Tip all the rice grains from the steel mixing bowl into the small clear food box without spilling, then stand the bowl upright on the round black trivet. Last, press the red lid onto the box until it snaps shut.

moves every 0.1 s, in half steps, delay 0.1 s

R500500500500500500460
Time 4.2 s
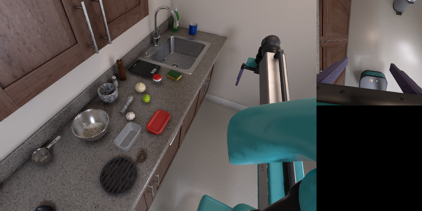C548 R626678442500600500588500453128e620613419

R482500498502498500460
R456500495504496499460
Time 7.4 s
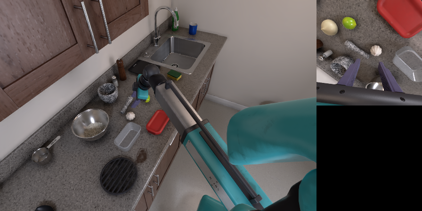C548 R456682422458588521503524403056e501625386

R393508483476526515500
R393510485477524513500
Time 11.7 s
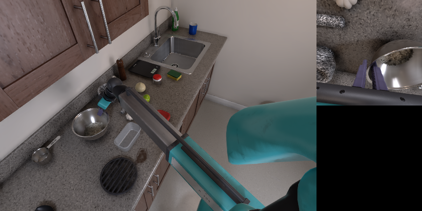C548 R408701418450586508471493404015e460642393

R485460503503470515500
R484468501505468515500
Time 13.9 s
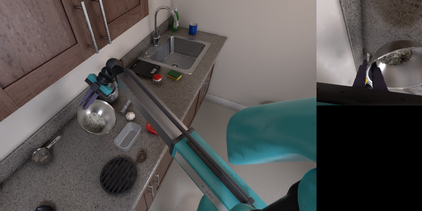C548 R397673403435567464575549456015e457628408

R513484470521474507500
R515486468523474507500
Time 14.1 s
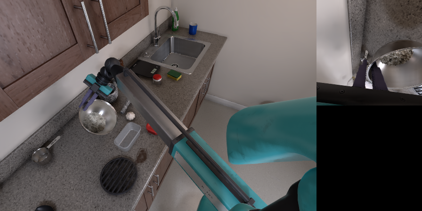C548 R398671400437568463578555468015e457626406

R515488468525474507500
R517490469523474507500
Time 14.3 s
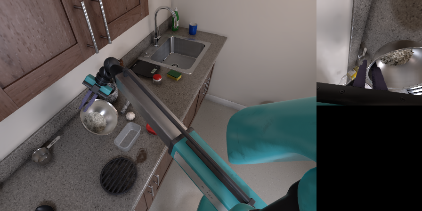C548 R399670396439570463579559481015e458624403

R521492470523476505500
R524494474522480505500
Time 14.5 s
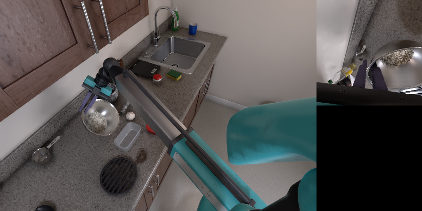C548 R401669393440572464578563495015e458622399

R521494478516486503500
R515496489508492500500
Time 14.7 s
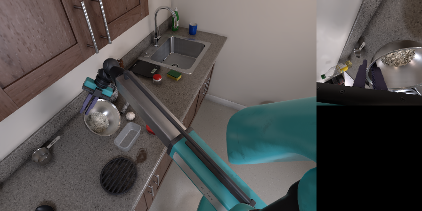C548 R403668390441573466576564507015e460621395

R505498497
R500498500500500500500
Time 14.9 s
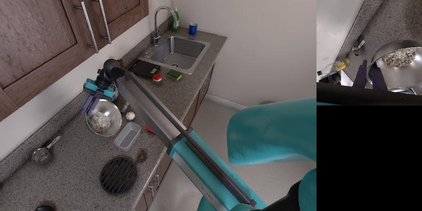C548 R405668388442574467576564511015e461620393

hold
hold
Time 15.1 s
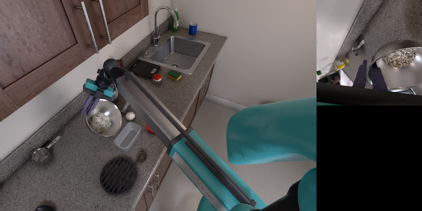C548 R405668388442574467576564512015e461620393

hold
hold
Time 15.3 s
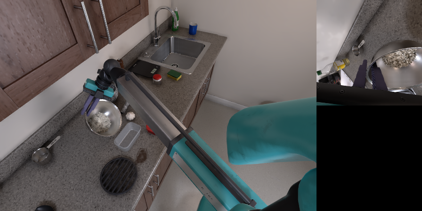C548 R405668388442574467576564512015e461620393

R517486496505500507500
R537474490508502518500
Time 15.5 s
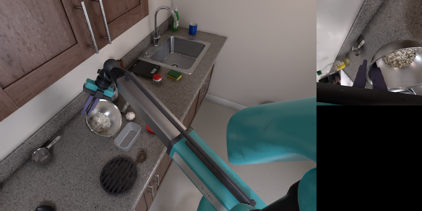C548 R405668388442574467576564511015e461620393

R554466485511502527500
R561464482512502529500
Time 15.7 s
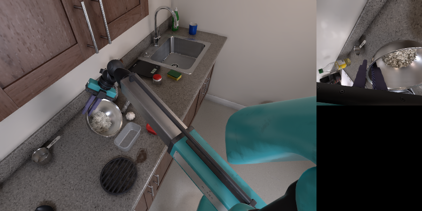C548 R408666387437571469571569513015e468620390

R561468482512500531500
R560474480509498533500
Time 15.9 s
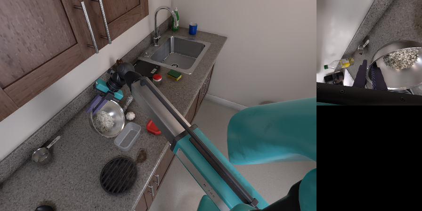C548 R415662386429565473563576516015e479621385

R557480482509500533500
R555486483510500531500
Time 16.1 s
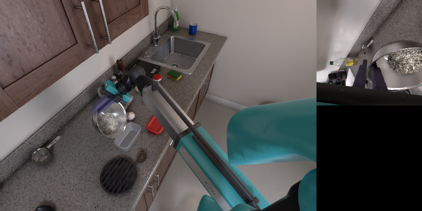C548 R421659383421556475553583519015e490624381

R548490486508500528500
R541490490507500524500
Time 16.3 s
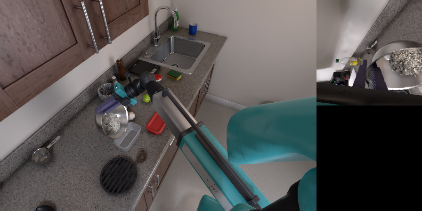C548 R427658381415547477542588522015e500629376

R533492491508498520500
R528494492506500518500
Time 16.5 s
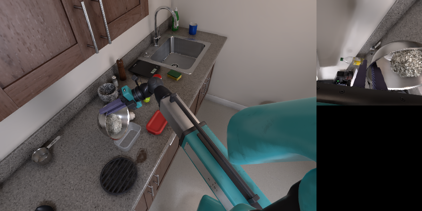C548 R431657380410539478534591525015e506633374

R526494491506500518500
R526494491507500516500
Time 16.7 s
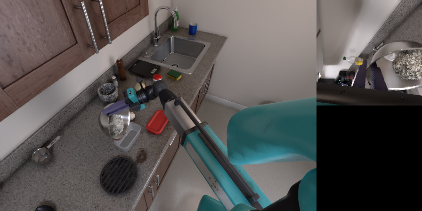C548 R434657379408533479527592527015e511636372

R526496491505500515500
R524498491505500515500
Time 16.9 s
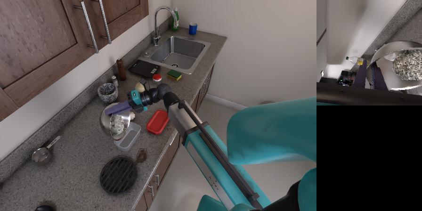C548 R437656378406528480522593530015e515638370

R524498491505500515500
R526500493505500515500
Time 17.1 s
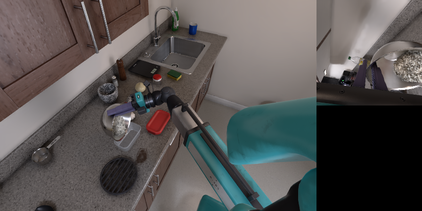C548 R440656377405523480516594531015e518642369

R526500493504498517500
R526500491506498518500
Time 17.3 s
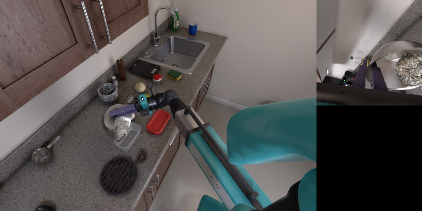C548 R443656377403518481511594532015e521645368

R526502491507500516500
R526502491505500515500
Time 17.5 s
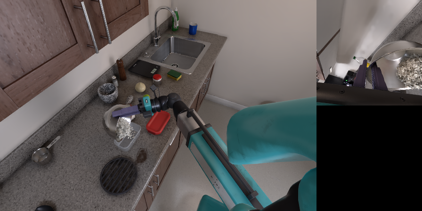C548 R445656376403511480504594534015e524648367

R526502491505500515500
R528504492506500518500
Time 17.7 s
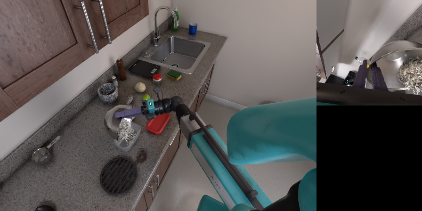C548 R448657375402506481499593536015e527652365

R531506490506500520500
R533506491506500520500
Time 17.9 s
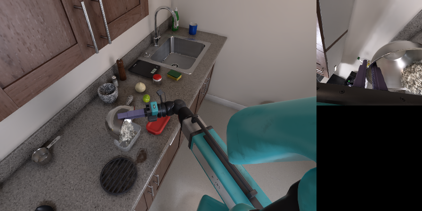C548 R451657374402500481493592538015e530656364

R529506490506500518500
R522504492505500513500
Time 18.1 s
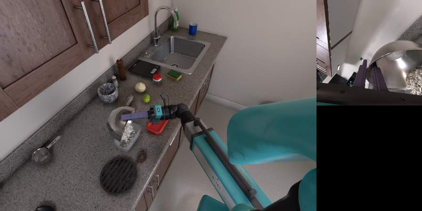C548 R455658373402493481486591540015e532660363

R513502497502500509500
hold
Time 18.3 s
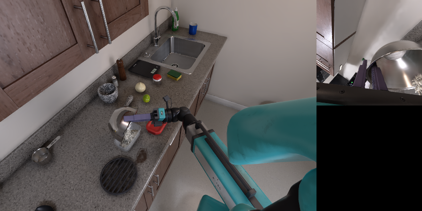C548 R457659372402488481481589542014e534664362

hold
hold
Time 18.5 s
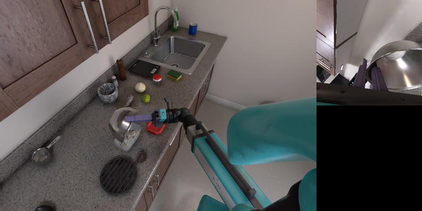C548 R458659372403487481480589542014e535664362

hold
hold
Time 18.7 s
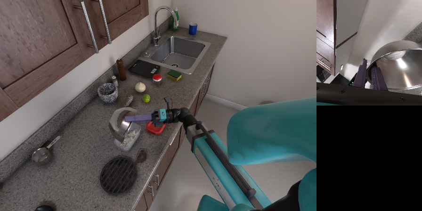C548 R458659372403487481480589542014e535664362

R500502498
hold
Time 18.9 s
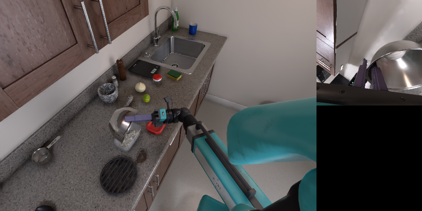C548 R458659372403487481480589542014e535664362

hold
hold
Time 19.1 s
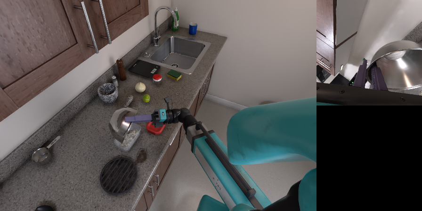C548 R458659372403487481480589542014e535665362

hold
R494478499497498495500
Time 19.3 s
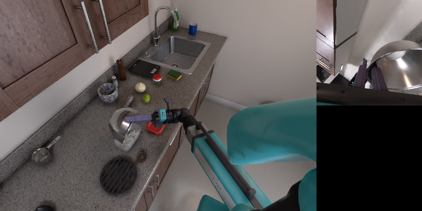C548 R458659372403487481480589542014e535665362

R487458495490498490500
R479456491483498482500
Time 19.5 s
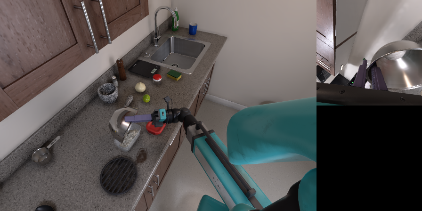C548 R457658372403489481481589541014e534663362

R475468491478496477500
R473478492477496475500
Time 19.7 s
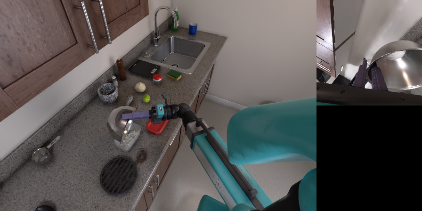C548 R455653371402494480488593535014e533655361

R471486492477498475500
R472494490477500475500
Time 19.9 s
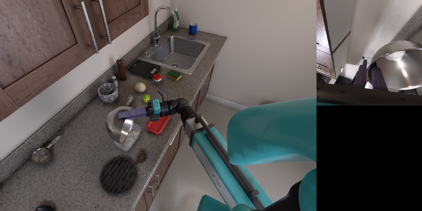C548 R452650370402503479497596526014e530649362

R472500490475500474500
R472504490475502474500
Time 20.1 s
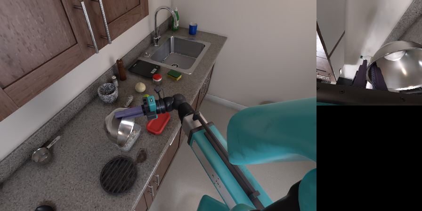C548 R449650369403511478507598518014e527644361

R472506490477502475500
R474510488477502475500
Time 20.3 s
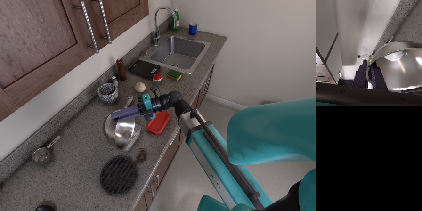C548 R446650368404519477517598508014e524639361

R475514491475504474500
R475516491475506474500
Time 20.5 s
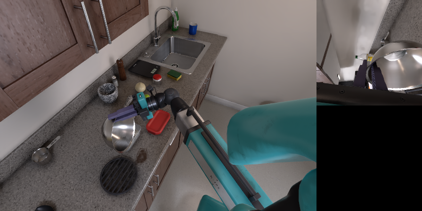C548 R443652367407526476527596499014e520636362

R476520489477506473500
R476524489477506473500
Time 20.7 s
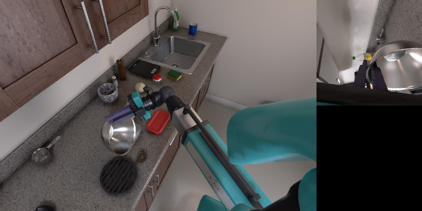C548 R440653365409533475537592489014e516634361

R478524489477506473500
R480528488477508473500
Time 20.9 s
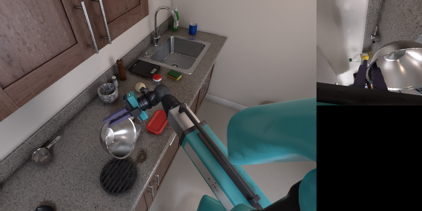C548 R437656364412540474546587481014e511631361

R483530486477510473500
R485532486478510471500
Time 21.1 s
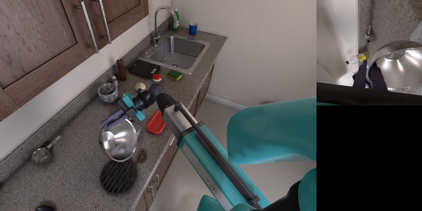C548 R435659363416547472554579472014e507630362

R487534485478510471500
R489536485480510471500
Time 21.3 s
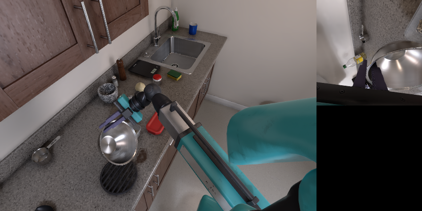C548 R433663361421554471561570463014e503629361

R489538483480512471500
R491540484482512470500
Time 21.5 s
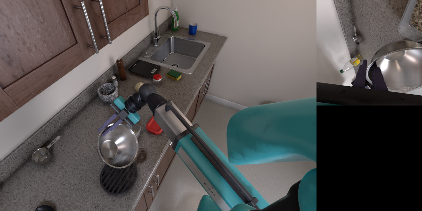C548 R432667360426560470566560456014e498629361

R494542482482512470500
R498542483482514470500
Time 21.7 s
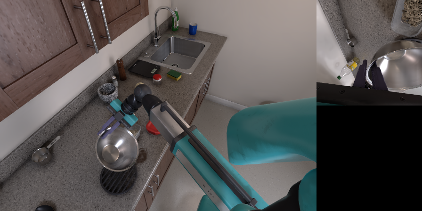C548 R431671358431566468570549449014e494629360

R498542481482514470500
R500544480484514470500
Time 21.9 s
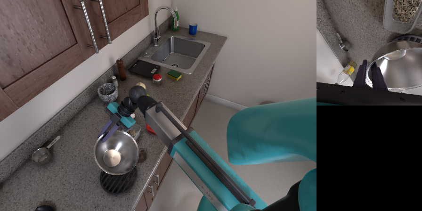C548 R430676356437571467572537442014e490630360

R502548480486514468500
R505550478486514468500
